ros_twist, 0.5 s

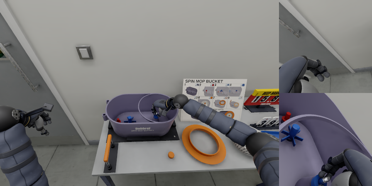R 589 -169 98, 5 3 -100, 81 59 6, 12, tips 15 33 125, 24 60 125, 6 60 125, -10 40 66, -21 39 60. L 467 379 223, 0 -1 -100, -92 -39 0, 47, tips 15 -16 124, 24 -78 125, 6 -78 125, -10 -40 66, -21 -38 59. Base. Camera 131 -8 674, 76 -8 -65, -11 -99 0

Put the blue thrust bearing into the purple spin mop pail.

right_twist: {linear: {x: 0.000, y: -0.001, z: -0.022}, angular: {x: 0.00, y: 0.00, z: 0.00}}
right_gripper: {position: 0.024}
right_thumb: {thumb_x: 0.000, thumb_y: 0.000, thumb_z: 0.000}
right_index: {index_x: 0.000, index_y: 0.000, index_z: 0.000}
right_middle: {middle_x: 0.000, middle_y: 0.000, middle_z: 0.000}
right_ring: {ring_x: 0.000, ring_y: 0.000, ring_z: 0.000}
right_little: {little_x: 0.000, little_y: 0.000, little_z: 0.000}
left_twist: {linear: {x: 0.000, y: 0.000, z: 0.000}, angular: {x: 0.00, y: 0.00, z: 0.00}}
left_gripper: {position: 0.047}
left_thumb: {thumb_x: 0.000, thumb_y: 0.000, thumb_z: 0.000}
left_index: {index_x: 0.000, index_y: 0.000, index_z: 0.000}
left_middle: {middle_x: 0.000, middle_y: 0.000, middle_z: 0.000}
left_ring: {ring_x: 0.000, ring_y: 0.000, ring_z: 0.000}
left_little: {little_x: 0.000, little_y: 0.000, little_z: 0.000}
cmd_vel: {linear: {x: 0.000, y: 0.000}, angular: {z: 0.000}}
